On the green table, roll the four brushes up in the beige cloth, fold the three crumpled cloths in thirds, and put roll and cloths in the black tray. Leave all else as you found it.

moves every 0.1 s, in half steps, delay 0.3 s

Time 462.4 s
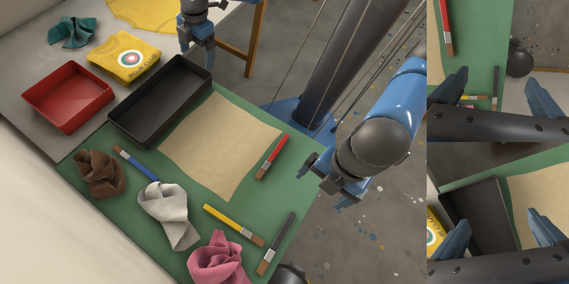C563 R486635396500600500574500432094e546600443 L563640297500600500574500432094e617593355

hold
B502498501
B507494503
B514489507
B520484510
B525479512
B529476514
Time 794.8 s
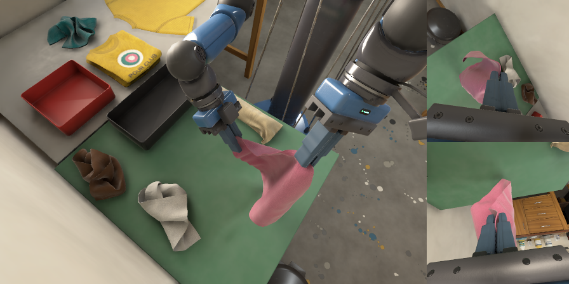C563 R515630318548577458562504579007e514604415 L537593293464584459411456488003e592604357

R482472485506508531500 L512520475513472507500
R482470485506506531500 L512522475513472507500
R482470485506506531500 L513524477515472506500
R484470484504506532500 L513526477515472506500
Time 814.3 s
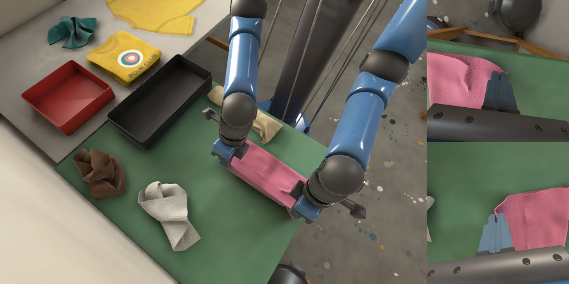C563 R510663325491599488559515580003e523604413 L556664290491599488442485420001e603608367

R523498531485500510500 L522498527485500510500
R522498531485500510500 L522500527485500510490
R522498531485500510500 L520500528485500510500
R521502530485500510500 L519502526485500510506
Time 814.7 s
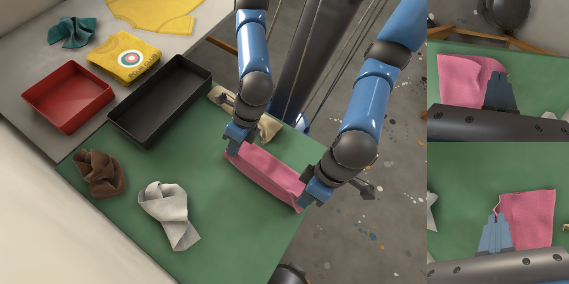C563 R515661331482596477557529577002e525608427 L560662296483596477443471423001e611610380

R520508528487500509500 L518506524487500509490
R518516524489500508500 L518514524487500509500
R518522524490500510500 L517520523487500509500
R517526523490500510500 L516524521489500508506
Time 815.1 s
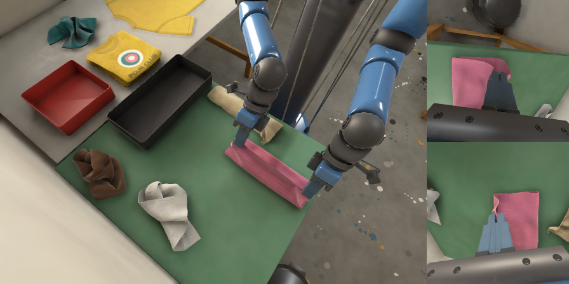C563 R519661337476591467554541573002e526609436 L564662301476592468446460426001e617609390

R514528522489500508500 L515524519490500507500
R511526517491500505500 L512520514492500507490
R508520511495498503500 L508516511493500504500
R504510507
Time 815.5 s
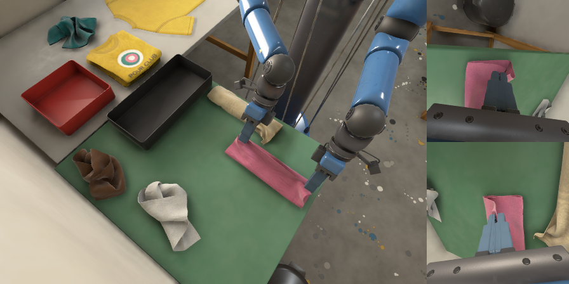C563 R523665343469586459551551569002e525610445 L567666306470586459449450430001e622607400

L501504502498500501506
hold
L502500499500500500490
hold
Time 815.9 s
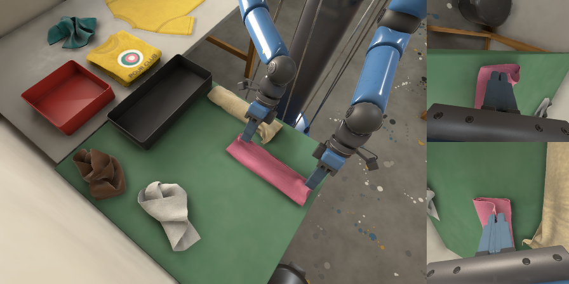C563 R525670346467583455549556567002e525610449 L569669308467583455451444433001e624606405

L500498500500500500506
L500498500500500500490
hold
L499500498
